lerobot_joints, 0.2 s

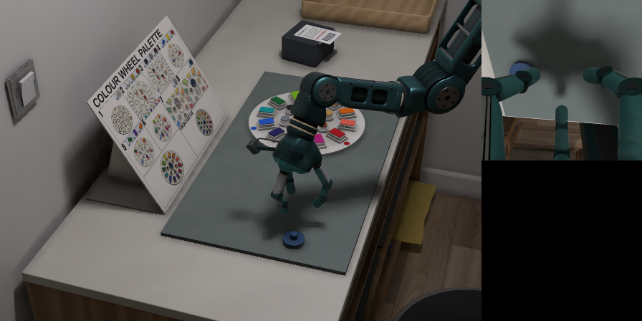R joints -35 22 85 22 -73 149, 450 308 69, -3 2 -100, -41 -91 0, 62, tips 0 -39 152, 34 19 153, -34 20 152. Torso joints 776. Base. Camera 104 1583 1121, 28 -76 -58, -94 -33 -3
{"j1.pos": -34.7, "j2.pos": 22.2, "j3.pos": 84.6, "j4.pos": 21.7, "j5.pos": -72.7, "j6.pos": 149.4, "grip.pos": 42, "thumb_x.pos": 0.0, "thumb_y.pos": -39.3, "thumb_z.pos": 152.4, "index_x.pos": 33.7, "index_y.pos": 19.4, "index_z.pos": 152.5, "middle_x.pos": -34.4, "middle_y.pos": 19.9, "middle_z.pos": 152.4, "t1.pos": 776.0, "forward.pos": 0.0, "left.pos": 0.0, "turn_left.pos": 0.0}

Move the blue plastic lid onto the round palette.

{"j1.pos": -40.7, "j2.pos": 25.1, "j3.pos": 79.8, "j4.pos": 17.4, "j5.pos": -68.7, "j6.pos": 154.6, "grip.pos": 42, "thumb_x.pos": 0.0, "thumb_y.pos": -39.4, "thumb_z.pos": 152.4, "index_x.pos": 33.3, "index_y.pos": 19.2, "index_z.pos": 152.5, "middle_x.pos": -34.4, "middle_y.pos": 20.1, "middle_z.pos": 152.3, "t1.pos": 776.0, "forward.pos": 0.1, "left.pos": 0.0, "turn_left.pos": 0.0}
